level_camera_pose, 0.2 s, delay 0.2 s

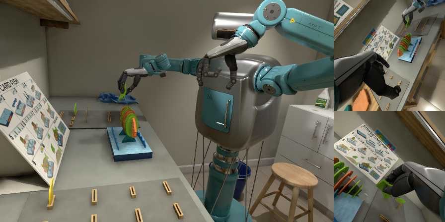R -175 196 944, -37 92 -14, -86 -39 -31, 4, tips 15 37 124, 24 56 126, 7 56 126. L 149 83 616, 0 100 0, 99 0 -14, 44, tips 15 -6 121, 15 -87 122, 6 -44 74. Base. Camera 399, 3 28 96, 100 -9 0
R456549486463592486414461469004t500500500i500500500m500500500 L537521404500600500599500486044t500500500i500500500m500500500 B500500500

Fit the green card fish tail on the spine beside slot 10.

R460558484462591486414459468000t500505498i500498499m500497499 Lm500500499
